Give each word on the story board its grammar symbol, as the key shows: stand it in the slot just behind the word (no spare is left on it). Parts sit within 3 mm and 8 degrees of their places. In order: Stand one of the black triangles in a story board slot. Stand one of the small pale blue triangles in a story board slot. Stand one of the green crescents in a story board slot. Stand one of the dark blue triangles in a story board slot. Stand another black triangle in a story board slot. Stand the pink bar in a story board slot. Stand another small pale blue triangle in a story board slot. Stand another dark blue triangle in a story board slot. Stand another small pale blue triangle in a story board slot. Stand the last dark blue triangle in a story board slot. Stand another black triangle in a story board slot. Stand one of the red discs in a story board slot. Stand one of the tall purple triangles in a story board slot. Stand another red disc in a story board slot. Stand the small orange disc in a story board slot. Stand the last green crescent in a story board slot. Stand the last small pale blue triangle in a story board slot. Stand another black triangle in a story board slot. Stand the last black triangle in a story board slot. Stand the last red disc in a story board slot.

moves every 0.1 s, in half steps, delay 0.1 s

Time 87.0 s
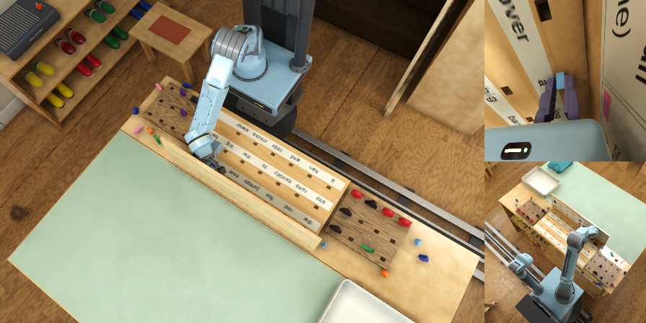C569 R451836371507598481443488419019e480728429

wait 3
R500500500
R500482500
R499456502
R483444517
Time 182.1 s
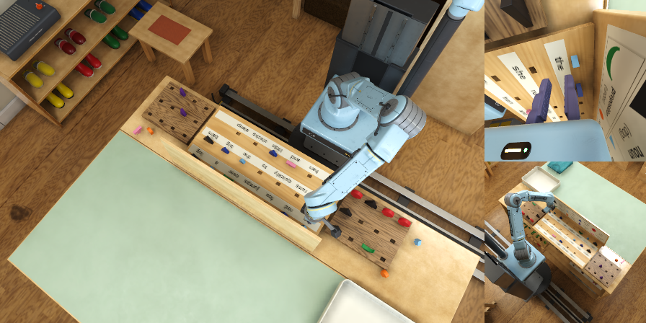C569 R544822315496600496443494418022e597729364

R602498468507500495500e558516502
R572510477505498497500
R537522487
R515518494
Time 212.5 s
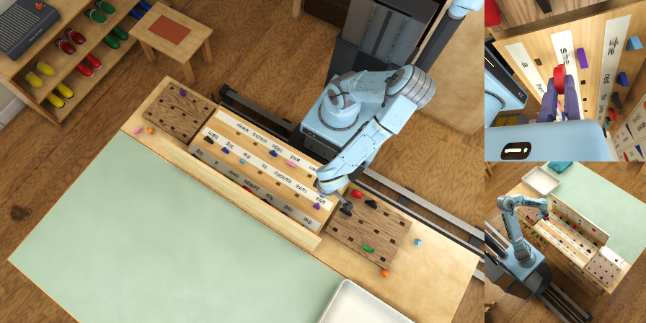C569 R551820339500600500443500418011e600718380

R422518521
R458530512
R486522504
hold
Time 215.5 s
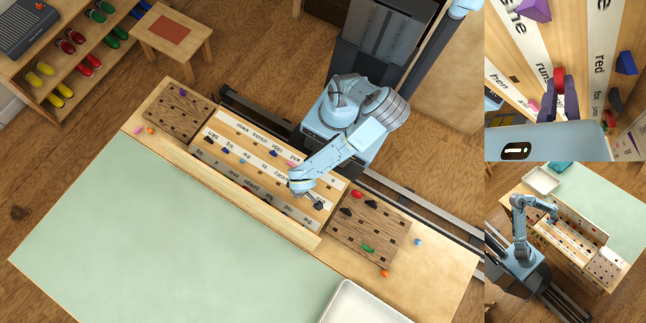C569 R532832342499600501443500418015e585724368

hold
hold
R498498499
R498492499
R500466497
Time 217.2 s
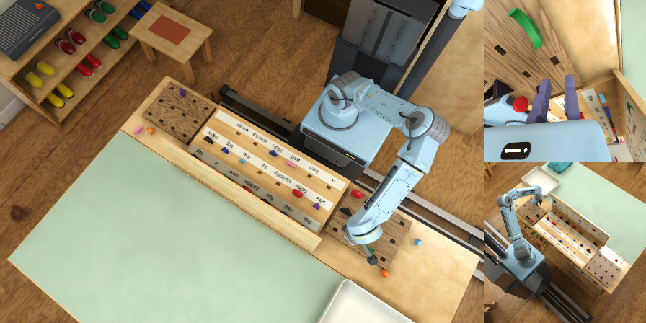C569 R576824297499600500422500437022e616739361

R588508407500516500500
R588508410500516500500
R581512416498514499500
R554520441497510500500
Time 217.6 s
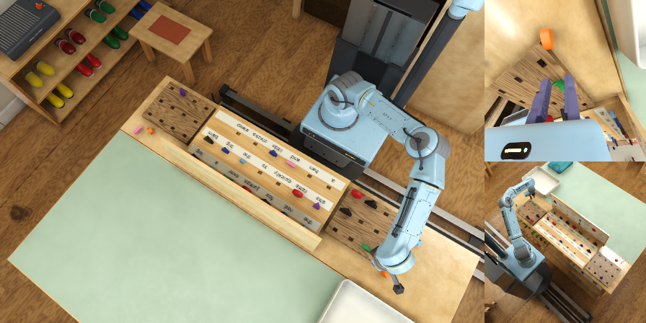C569 R597826276500600501415500448022e622757351

R530526465
R510518485498502499500
R501506496
hold
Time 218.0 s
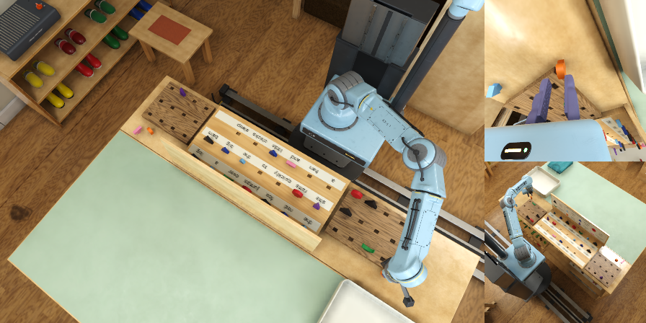C569 R601830271500600500413500450022e622763348

hold
R498512499500502500500
R498522499500504500500
R500528500500504500500
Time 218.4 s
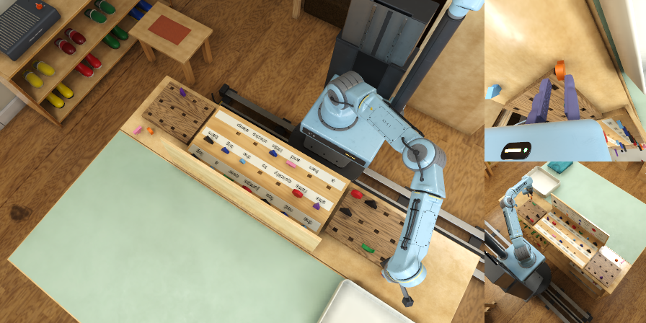C569 R601832271500600500413500451022e622763348

R500524500
R502520501
R503514503500500500478
hold
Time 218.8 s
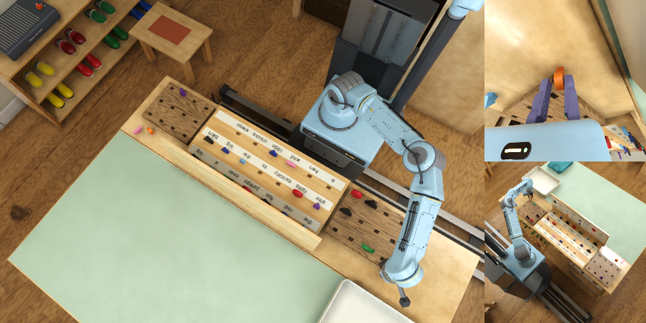C569 R602837271500600500412500452020e623766348

hold
hold
hold
hold
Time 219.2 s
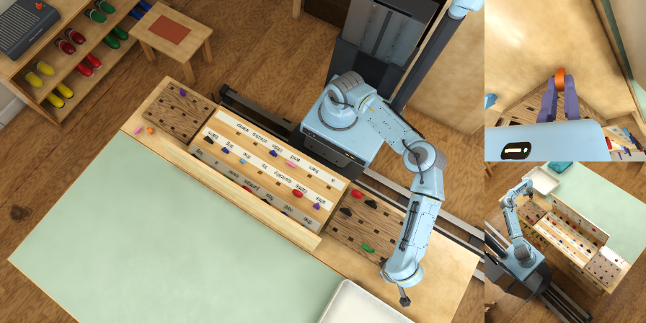C569 R602837271500600500412500452011e623766348

R500496500
R499472502
R496444505
R487426513
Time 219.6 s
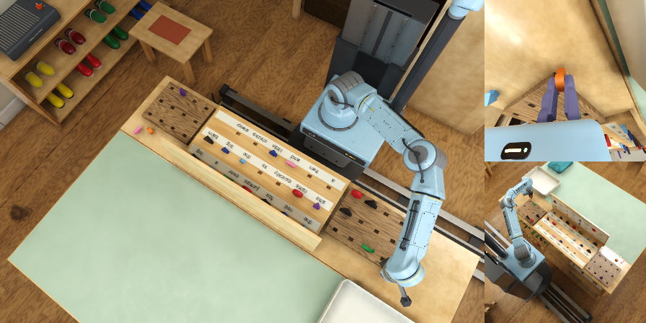C569 R601833271500600500412500452011e623765348

R474424525500498500500
R453436547500494500500
R435452565500488500500e492430540
R419474578500486500500e487432541
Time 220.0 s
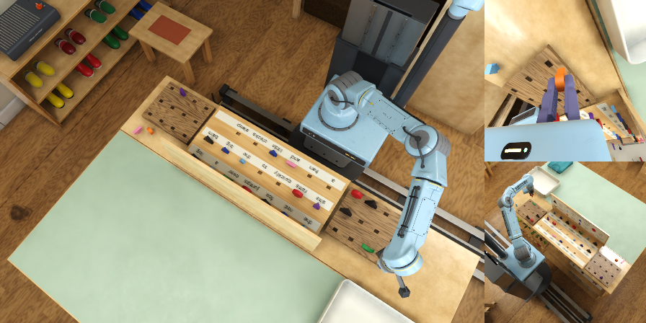C569 R592817281500600499415499448011e621748356

R414490584503486500500e479438537
R411500587503486500500
R410500589502486501500
R410500589502486501500
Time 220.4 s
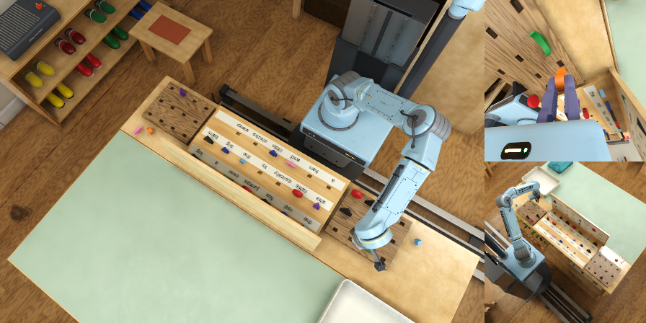C569 R575816297500600500420500440011e617738362

R411500587500486500500
R411502587500486500500
R411500587502486501500
R410500589502486501500
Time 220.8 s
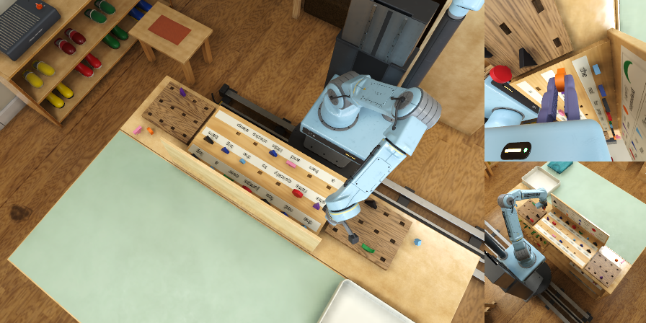C569 R554816319500600499428499431011e604725370

R410500589500486500500e442470522
R411500587500486500500
R408502588502486501500
R410500586503486500500
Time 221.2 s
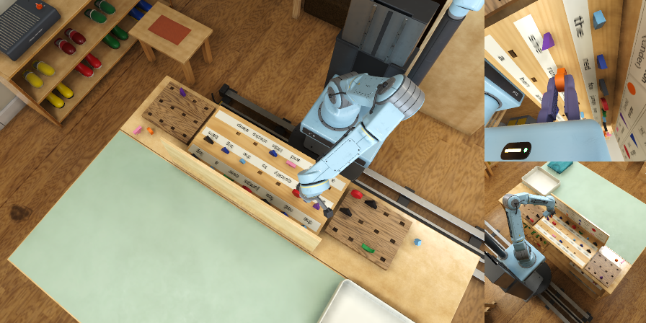C569 R534816338500600499435499424011e591719376

R413504586501486498500
R424524575500488500500
R443546556500492500500
R465554533502496501500
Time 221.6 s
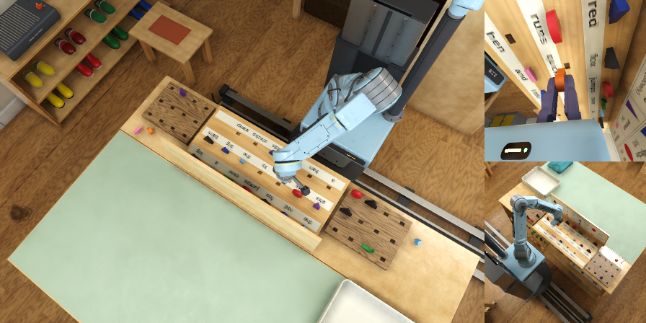C569 R519820353500600500442500418011e579717378

R484548516
R497528503
R500510500
hold
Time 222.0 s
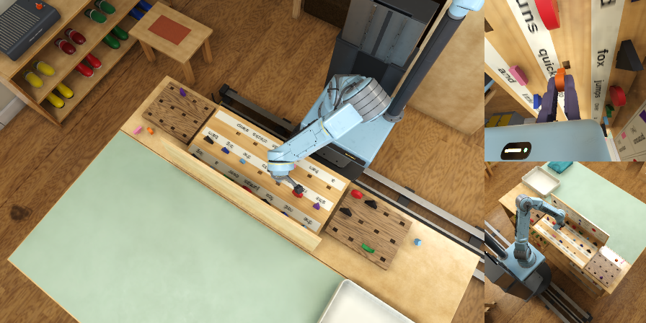C569 R516828356500600500443500418011e573720374

hold
hold
R497502497
R497506495
R495510493
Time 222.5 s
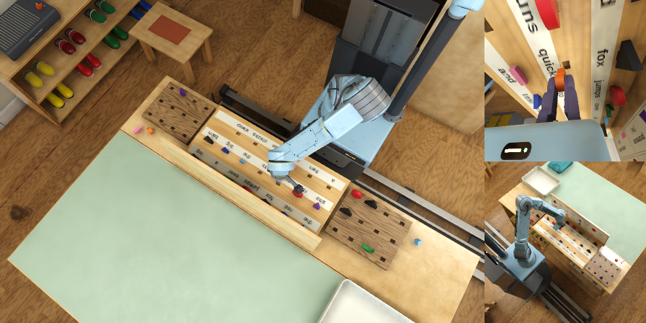C569 R516828356500600500443500418011e573720374

R497510495
R497508495
R500508497
R500510500
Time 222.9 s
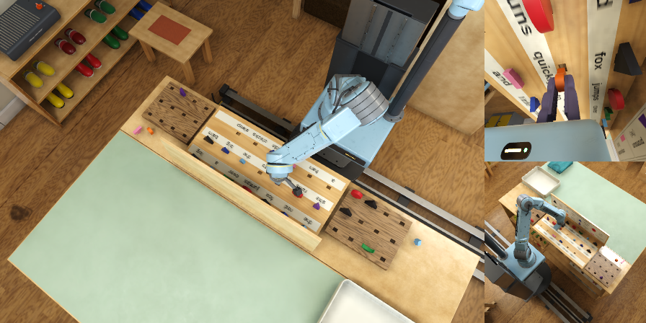C569 R515830355500600500443500418011e571722371

R500512500
R500512500
R500512500
R500510500500498500500
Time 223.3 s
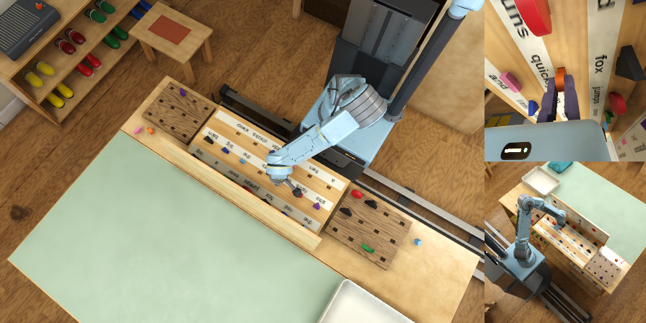C569 R515833355500600500443500418011e570723370

R500510500
R500510500
R500508500
hold
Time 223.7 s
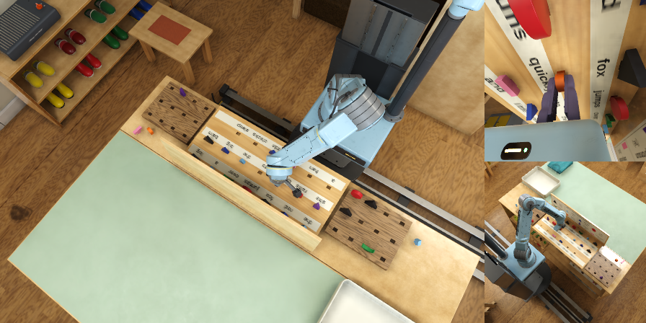C569 R515835355500600500444500417011e569724369

hold
R500502500500500500511
hold
hold
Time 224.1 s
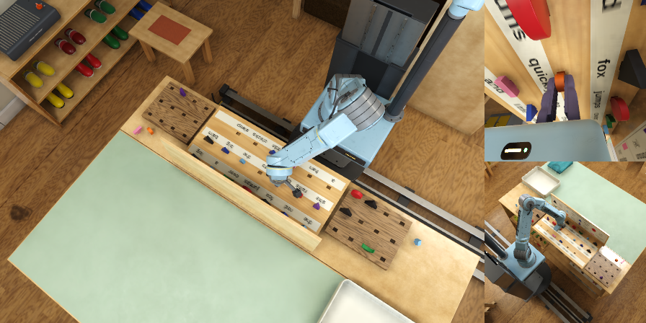C569 R515835355500600500444500417020e569724369

hold
hold
R498498499
R498486499
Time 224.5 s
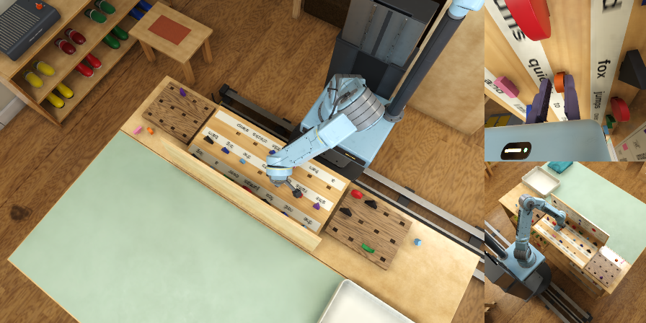C569 R515835355500600500444500417022e569724369

R500462497
R509444492
R528440476
R550450456
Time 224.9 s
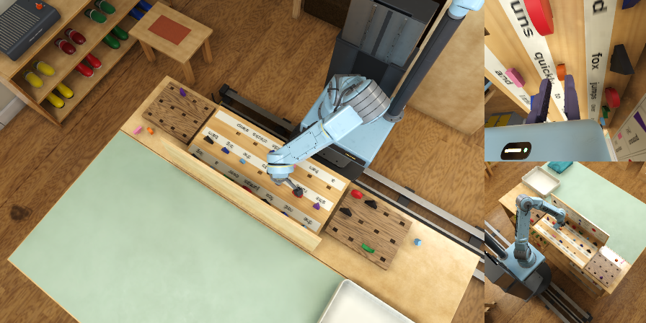C569 R516827353500600500444500417022e572721373

R573474438
R587494427
R593502424
R593502424
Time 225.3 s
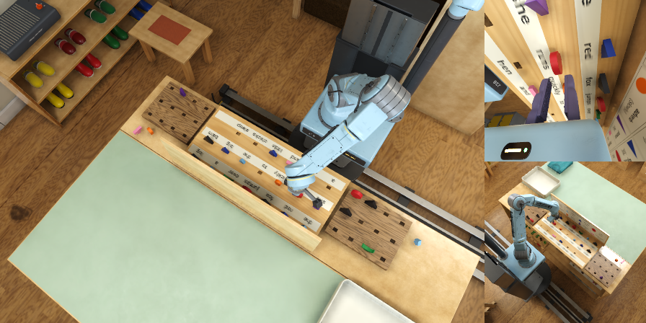C569 R532821339500600500444500417022e585719374

R593500424
R591500425e561524483
R590500424498502499500
R590502424
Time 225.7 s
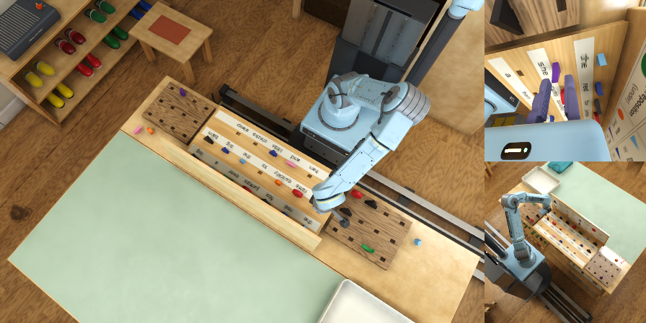C569 R552821323500600500443500418022e598723371

R591502425
R591500425
R590500424
R590504424
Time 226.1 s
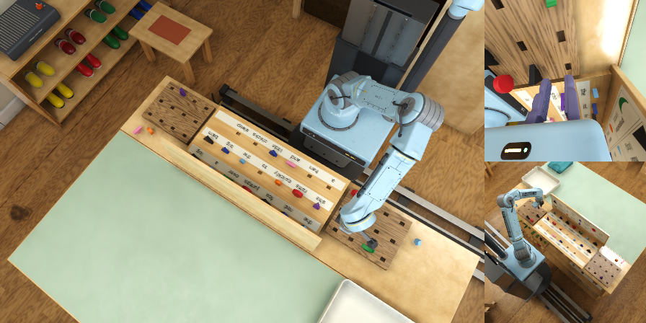C569 R572821306500600500443500418022e609730367

R585514430
R569524443
R537536468
R514536486
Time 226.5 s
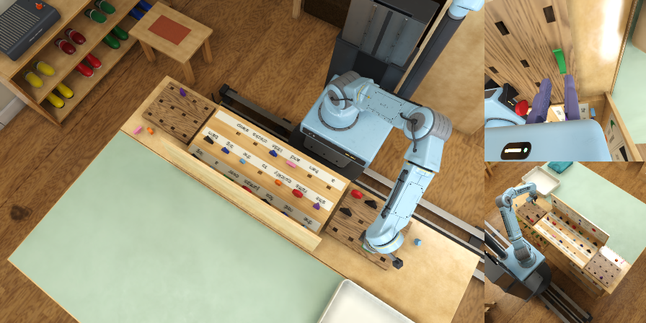C569 R588825292500600500443500418022e617739362

R501520496
hold
hold
hold
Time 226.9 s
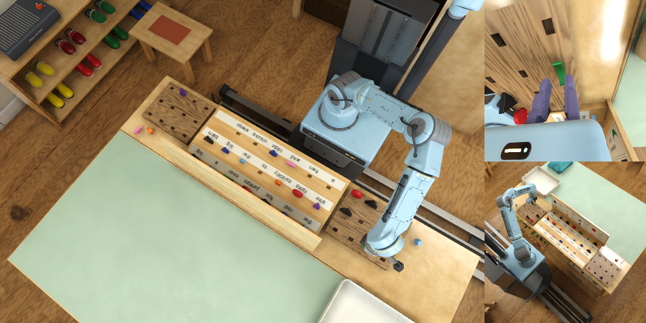C569 R589829291501600500443500418022e618742359

R500512500
R502526501e511516493
R499532502
R499530502
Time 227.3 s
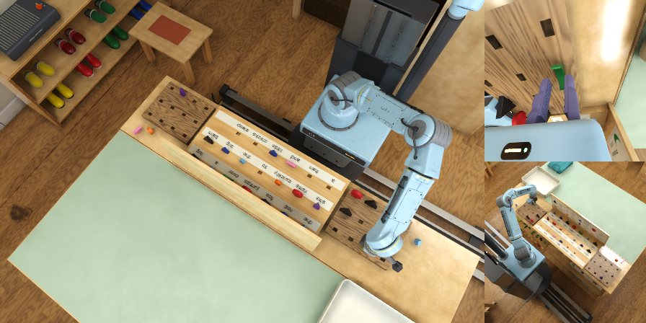C569 R589833292501600500443500418022e619744359

R500522503
R503514503500500500478
hold
R502502501
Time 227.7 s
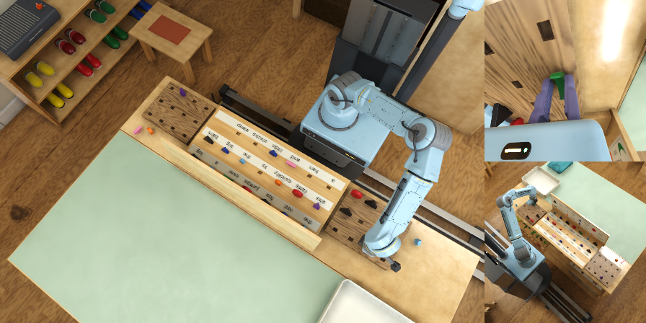C569 R589837292501600500443500418015e620746357

hold
hold
hold
R500496500
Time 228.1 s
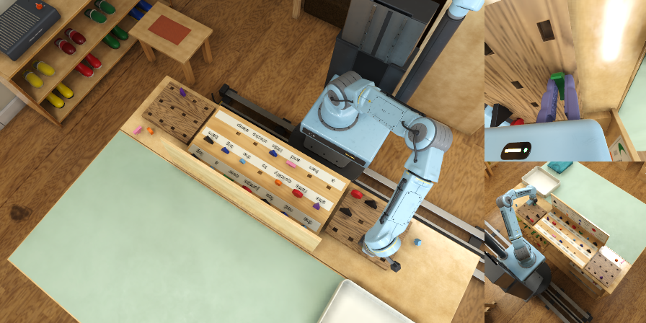C569 R590837292500600500443500418011e620746357

R499472502
R497444503
R487428513
R472428524
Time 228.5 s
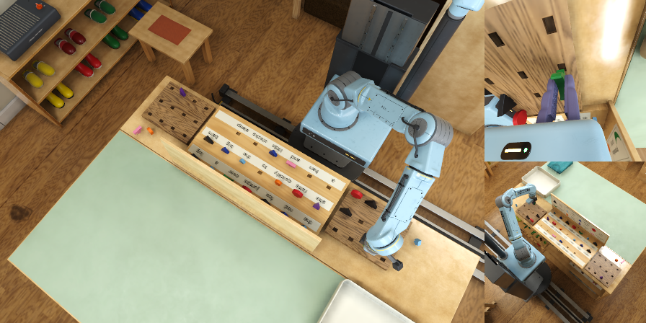C569 R589829293501600500443500418011e619743359

R448442543
R426462561
R410482573
R407494576
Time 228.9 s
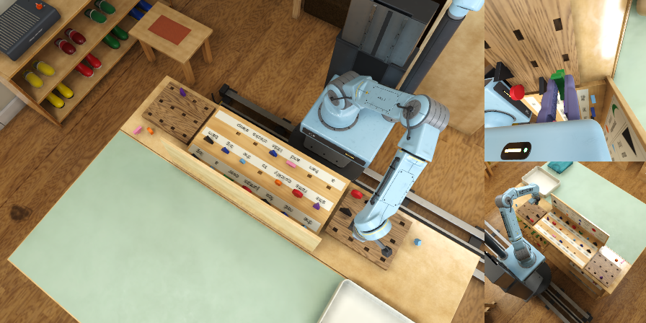C569 R574818305501600499443500418011e611730368

R406500578
R405500579
R405500579e453474518
R405500579
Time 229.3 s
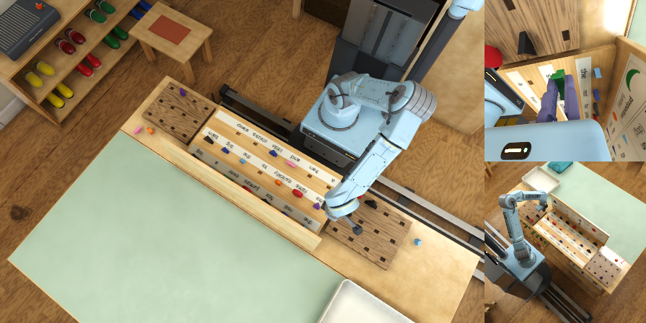C569 R554818322501600499443500418011e600722373

R406500578
R405498577
R406500578
R406500578
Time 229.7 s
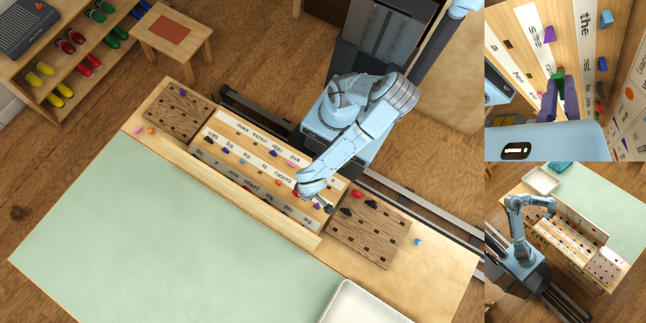C569 R533818340501600499443500418011e587718377

R405500579
R405500579
R407500576
R409504575
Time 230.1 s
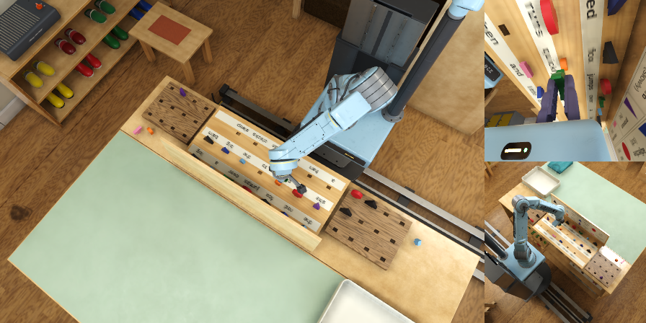C569 R515818355500600500443500418011e577716379

R423524564
R439546551e440524478
R466552529
R485546511
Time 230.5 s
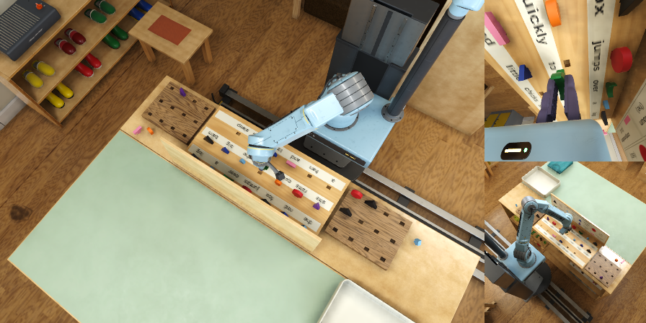C569 R500824368500600500443500418011e562719378

R495528503
hold
R502500501
hold
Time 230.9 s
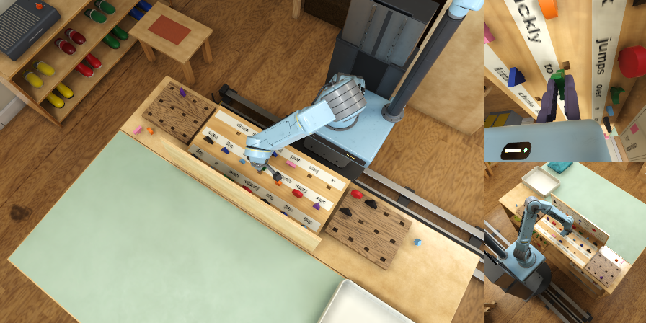C569 R499829369500600500443500418011e558722375

hold
R498504499
R498506496
R497508495
R497508495
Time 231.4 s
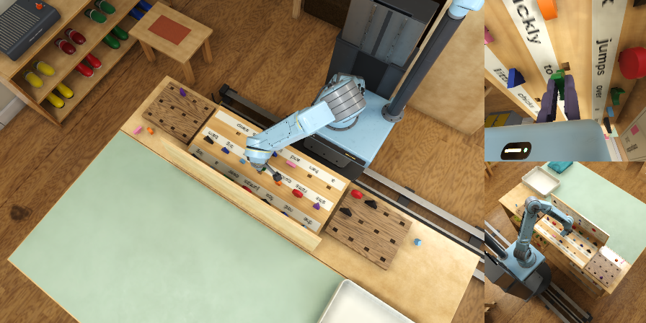C569 R499830368500600500443500418011e558723375

R497508495
R497508495
R497508497499500502500
R498508499
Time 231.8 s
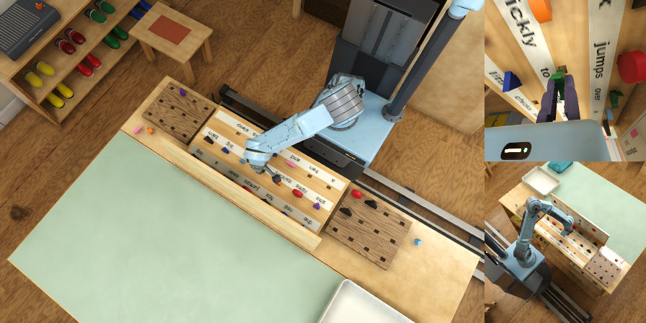C569 R498832367500600500443500418011e556724373

R500508500
R500510500
R502512501
R502512501
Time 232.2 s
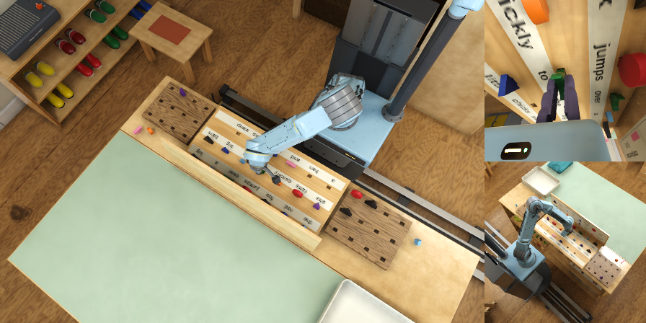C569 R498834367499600499443499418011e556725373

R500512500
R500512500
R500510500
hold
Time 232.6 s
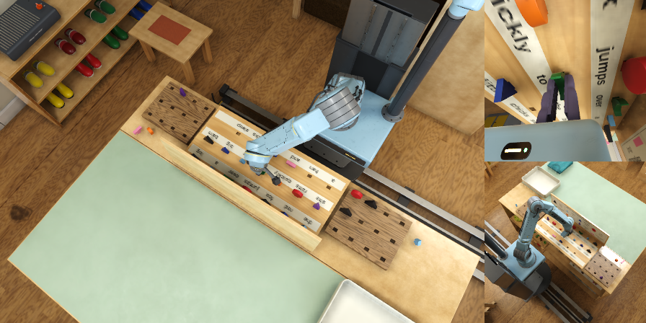C569 R498836367500600499443499418011e554726372

hold
R500502500500500500511
hold
hold
